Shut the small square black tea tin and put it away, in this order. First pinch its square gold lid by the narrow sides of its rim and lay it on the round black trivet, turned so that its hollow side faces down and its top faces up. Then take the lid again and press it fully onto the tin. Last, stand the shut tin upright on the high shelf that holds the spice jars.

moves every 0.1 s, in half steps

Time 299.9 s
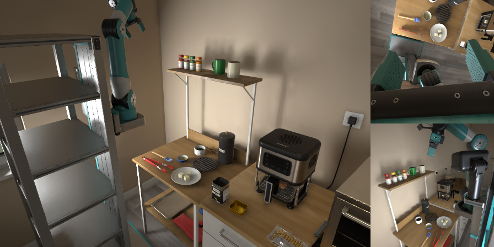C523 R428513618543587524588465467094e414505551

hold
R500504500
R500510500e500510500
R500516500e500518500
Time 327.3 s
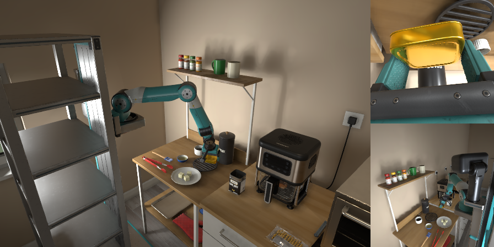C523 R540697571517591538408500540081e502582548

R519452398500538500500
R518456397500538500500
R517460399500536500500
R516468406500532500500
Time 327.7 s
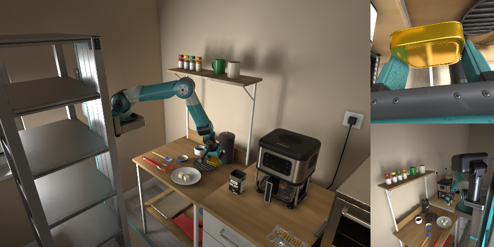C523 R543688550527591532422500563081e498573536

R514478427500524500500
R508488452500516500500
R504494476500510500500
hold
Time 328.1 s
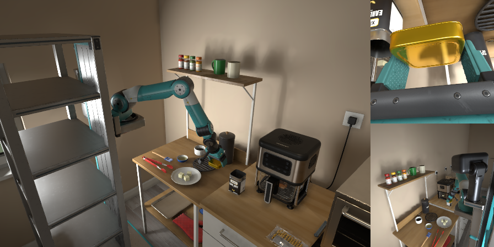C523 R545686541530591530430500571081e496571529

hold
hold
R514502496498500496500
R532502487499500494500
R555504476500500487500
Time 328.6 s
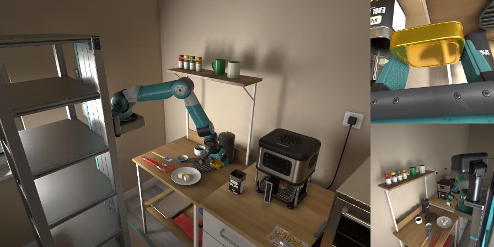C523 R548686540532590529430502571081e496573529

R572504466500500482500
R584506463500500480500
R578508464499500485500
R567514469500502487500
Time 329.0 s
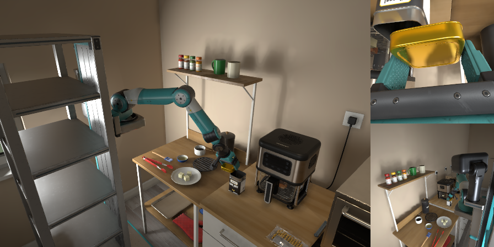C523 R564687532542586529430510571081e497583525

R549518477
R532518487
R518514492
R507510497
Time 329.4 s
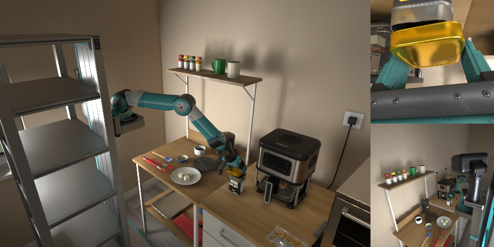C523 R571691529545584529431512572081e497592524

R504512498
R501512502
R500510500
R503506501
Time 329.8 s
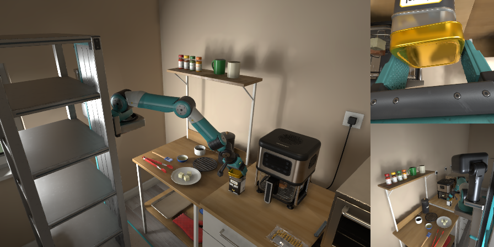C523 R572693529545584529431512572081e498595524

R506502499
R509500500
R509500500
R507504501501500506500
